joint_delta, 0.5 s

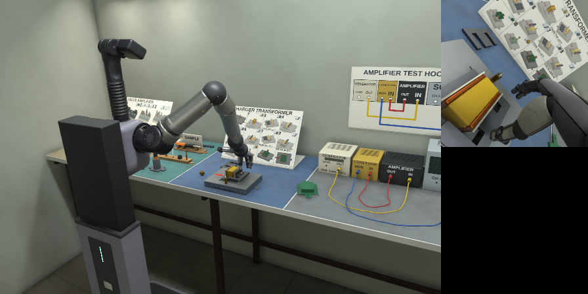R joints 152 42 -17 118 5 10 -49, 452 -324 71, 0 -1 -100, 100 0 0, 67, tips 12 -1 104, 20 79 105, 5 79 105, -8 36 47. Torso joints 750. Base. Camera -918 -1066 766, 79 50 -35, 51 -85 -6

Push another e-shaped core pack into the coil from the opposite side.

R443531531444484492496501t500500500i500501500m500500500r500498508 B500500500
